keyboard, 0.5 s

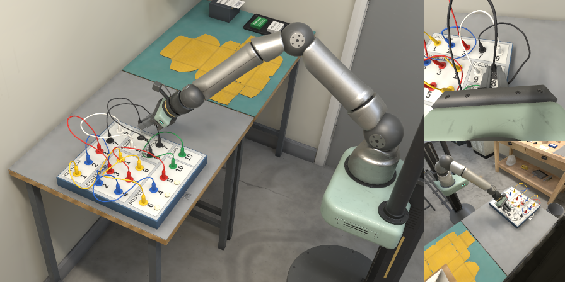R -164 1179 1386, -72 68 15, 20 -1 98, 11. Camera 1284, 4 67 74, 100 -6 0

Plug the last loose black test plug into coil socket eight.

> d2 f27 s1 j2 x11
